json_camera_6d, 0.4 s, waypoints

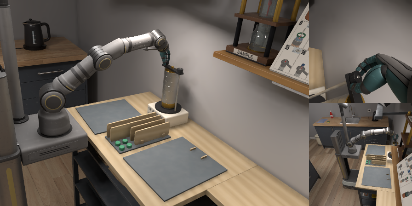R 63 -227 1601, 14 80 58, 33 -59 74, 30, tips 12 16 105, 20 59 105, 5 57 105. Base. Camera 1663, 8 -89 -44
{"arm": {"position": [0.063, -0.227, 1.601], "rotation": [-0.934, -0.092, 0.344, 0.329, -0.591, 0.736], "gripper": 0.030, "thumb": [0.012, 0.016, 0.105], "index": [0.020, 0.059, 0.105], "middle": [0.005, 0.057, 0.105]}, "base": [0.000, 0.000, 0.000]}

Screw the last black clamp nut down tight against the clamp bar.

{"arm": {"position": [0.062, -0.226, 1.599], "rotation": [-0.378, -0.500, 0.779, 0.917, -0.321, 0.238], "gripper": 0.011, "thumb": [0.015, 0.038, 0.100], "index": [0.019, 0.048, 0.103], "middle": [0.005, 0.050, 0.102]}, "base": [0.000, 0.000, 0.000]}
